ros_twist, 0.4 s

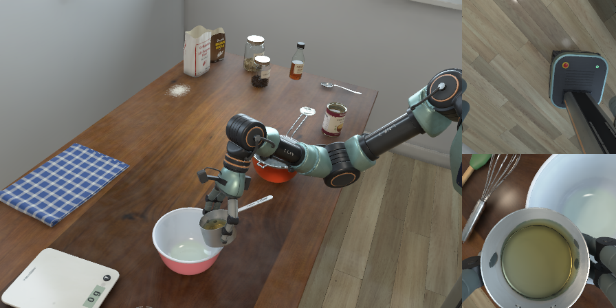R 600 -287 161, 33 28 -90, 2 -96 -28, 71, tips 0 -48 145, 12 40 146, -12 41 146. L 314 326 345, 0 0 -100, 0 -100 0, 126, tips 0 75 145, 12 -74 147, -12 -74 147. Camera 871 367 899, -32 -74 -60, -93 35 7

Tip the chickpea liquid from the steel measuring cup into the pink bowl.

right_twist: {linear: {x: 0.022, y: 0.008, z: -0.005}, angular: {x: 0.50, y: 0.39, z: -0.30}}
right_gripper: {position: 0.056}
right_thumb: {thumb_x: 0.000, thumb_y: 0.000, thumb_z: 0.000}
right_index: {index_x: 0.000, index_y: 0.000, index_z: 0.000}
right_middle: {middle_x: 0.000, middle_y: 0.000, middle_z: 0.000}
left_twist: {linear: {x: 0.000, y: 0.000, z: 0.000}, angular: {x: 0.00, y: 0.00, z: 0.00}}
left_gripper: {position: 0.126}
left_thumb: {thumb_x: 0.000, thumb_y: 0.000, thumb_z: 0.000}
left_index: {index_x: 0.000, index_y: 0.000, index_z: 0.000}
left_middle: {middle_x: 0.000, middle_y: 0.000, middle_z: 0.000}
